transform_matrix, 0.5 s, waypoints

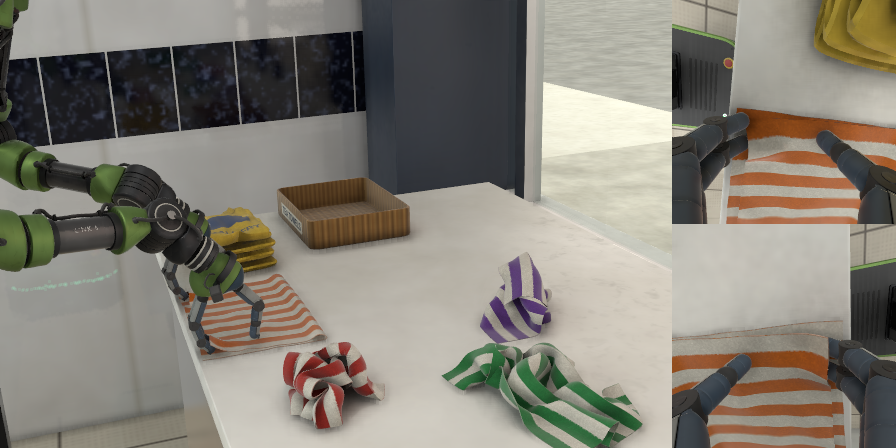R 350 -144 24, 13 0 -99, -99 9 -13, 61, tips 0 -40 146, 12 39 147, -12 38 147. L 339 122 24, 14 0 -99, 98 13 14, 62, tips 0 39 146, 12 -40 146, -12 -40 146. Base. Camera 147 -1485 644, 27 91 -30, 95 -30 -5
right matrix: -0.086 -0.987 0.133 0.350 -0.996 0.087 0.002 -0.144 -0.013 -0.133 -0.991 0.024; gripper: 0.061; thumb: 0.000 -0.040 0.146; index: 0.012 0.039 0.147; middle: -0.012 0.038 0.147
left matrix: -0.125 0.983 0.136 0.339 0.992 0.125 0.005 0.122 -0.012 0.135 -0.991 0.024; gripper: 0.062; thumb: 0.000 0.039 0.146; index: 0.012 -0.040 0.146; middle: -0.012 -0.040 0.146
base: 0.000 0.000 0.000

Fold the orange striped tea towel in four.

right matrix: -0.087 -0.996 -0.006 0.332 -0.996 0.087 -0.003 -0.143 0.004 0.006 -1.000 0.048; gripper: 0.060; thumb: 0.000 -0.039 0.146; index: 0.012 0.038 0.147
left matrix: -0.126 0.992 -0.001 0.321 0.992 0.126 -0.002 0.120 -0.002 -0.002 -1.000 0.048; gripper: 0.061; thumb: 0.000 0.040 0.146; index: 0.012 -0.039 0.146; middle: -0.012 -0.037 0.147
